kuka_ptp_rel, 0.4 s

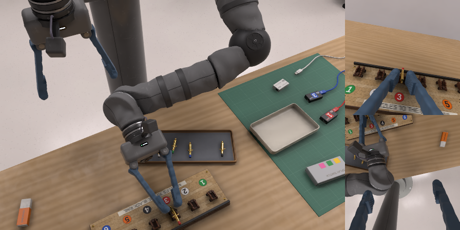R joints 94 38 -80 123 -123 123 -145, 400 -115 249, 0 0 -100, 16 -99 0, 124. L joints 55 12 -97 93 25 -118 -37, 607 20 38, 91 22 -34, 24 -97 0, 13. Camera 880 -40 697, -61 15 -78, 25 97 -1

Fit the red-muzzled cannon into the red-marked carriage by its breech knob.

L: PTP_REL {A1 -0.78, A2 0.13, A3 0.52, A4 1.34, A5 0.12, A6 -1.71, A7 0.23}
L: GRIP(13.0)
